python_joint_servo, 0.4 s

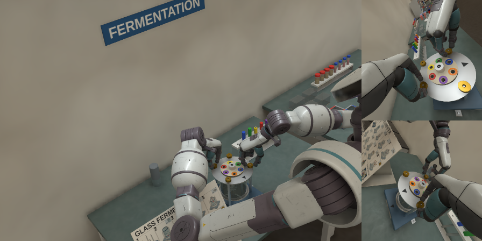R joints 56 44 -59 125 42 -71 29, 558 -41 212, 2 0 -100, 77 64 1, 11, tips 21 37 152, 23 83 155, 9 54 83. L joints 60 37 -49 99 74 -72 -27, 676 80 216, 0 1 -100, -32 95 1, 13, tips 21 -35 153, 23 -84 155, 8 -54 91. Torso joints 543. Base. Camera -386 929 1378, 70 -46 -55, -61 -78 -12
right.servo_j([0.979, 0.762, -1.022, 2.181, 0.742, -1.242, 0.503])
right.gripper.move(0.011)
right.move_thumb(0.021, 0.037, 0.152)
right.move_index(0.023, 0.083, 0.155)
right.move_middle(0.009, 0.054, 0.083)
left.servo_j([1.045, 0.649, -0.848, 1.723, 1.299, -1.253, -0.467])
left.gripper.move(0.013)
left.move_thumb(0.021, -0.035, 0.153)
left.move_index(0.023, -0.084, 0.155)
left.move_middle(0.008, -0.054, 0.091)
torso.move(0.543)
base.move(0.000, 0.000, 0.000)

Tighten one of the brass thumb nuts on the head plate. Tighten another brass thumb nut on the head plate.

right.servo_j([1.118, 0.788, -1.095, 1.997, 1.355, -1.094, -0.370])
right.gripper.move(0.012)
right.move_thumb(0.021, 0.036, 0.153)
right.move_index(0.023, 0.081, 0.154)
right.move_middle(0.009, 0.054, 0.084)
left.servo_j([0.893, 0.617, -0.754, 1.926, 0.726, -1.317, 0.330])
left.gripper.move(0.017)
left.move_thumb(0.022, -0.032, 0.153)
left.move_index(0.022, -0.083, 0.155)
left.move_middle(0.008, -0.055, 0.093)
